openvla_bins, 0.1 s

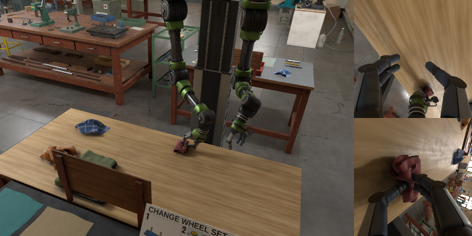R 44 152 1621, -73 47 50, -64 -72 -26, 1, tips 0 -16 143, 12 2 147, -12 3 146. L 301 138 1420, -3 85 53, -78 31 -54, 52, tips 0 35 145, 12 -34 146, -12 -35 146. Base. Camera 1832, 3 -85 -53

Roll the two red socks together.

128 128 128 129 128 129 0 128 128 128 128 128 128 128 128 128 128 128 128 128 128 128 105 128 128 128 128 128 128 128 128 128 128 128 128
